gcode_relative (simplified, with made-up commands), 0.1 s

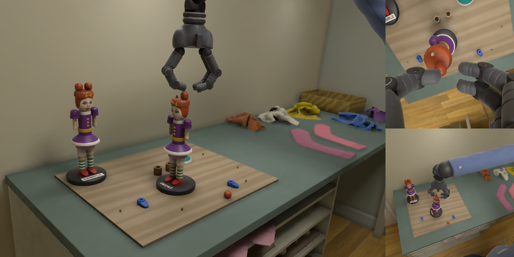R 715 48 308, 0 -1 -100, -69 -72 1, 23, tips 0 -24 158, 15 22 160, -15 22 160. Camera 290 885 488, 42 -86 -30, -89 -46 6

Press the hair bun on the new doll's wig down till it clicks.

G91 G1 X1.1 Y-0.6 Z-4.0 A0.0 B0.0 C0.0 S22.6
